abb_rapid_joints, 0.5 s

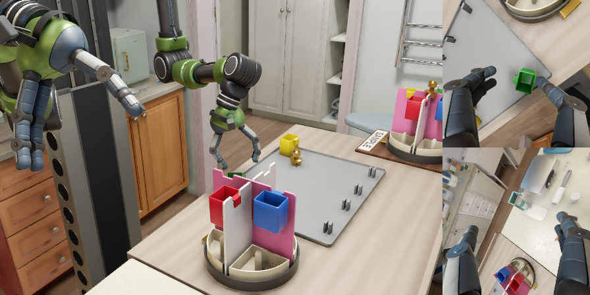R joints 30 18 120 43 -75 119, 631 -431 443, 65 -21 -73, -68 -59 -44, 126, tips 0 -75 146, 12 74 147, -12 74 147. L joints -12 -5 109 28 -109 60, 443 104 132, 31 3 -95, -69 -68 -25, 66, tips 0 42 145, 12 -41 147, -12 -41 147. Torso joints 826. Base. Camera 1049 -656 629, -60 68 -43, 76 65 -3
T_ROB_R: MoveAbsJ [29.9,18.3,120.3,42.8,-74.9,118.6], vmax, fine, tool0;
T_ROB_R: g_MoveTo 126.1;
T_ROB_R: Set_thumb [0.0,-74.9,145.6];
T_ROB_R: Set_index [11.5,73.6,146.7];
T_ROB_R: Set_middle [-11.5,73.6,146.7];
T_ROB_L: MoveAbsJ [-12.4,-4.6,109.4,28.5,-109.4,60.2], vmax, fine, tool0;
T_ROB_L: g_MoveTo 66.1;
T_ROB_L: Set_thumb [0.0,42.0,145.3];
T_ROB_L: Set_index [11.5,-41.2,146.9];
T_ROB_L: Set_middle [-11.5,-41.1,146.9];
Set_torso [825.9];
Set_base [0.0,0.0,0.0];

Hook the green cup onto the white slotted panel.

T_ROB_L: MoveAbsJ [-11.6,-7.4,108.3,25.6,-110.0,54.1], vmax, fine, tool0;
T_ROB_L: g_MoveTo 66.7;
T_ROB_L: Set_thumb [0.0,42.3,145.3];
T_ROB_L: Set_index [11.5,-41.5,146.9];
T_ROB_L: Set_middle [-11.5,-41.5,146.9];
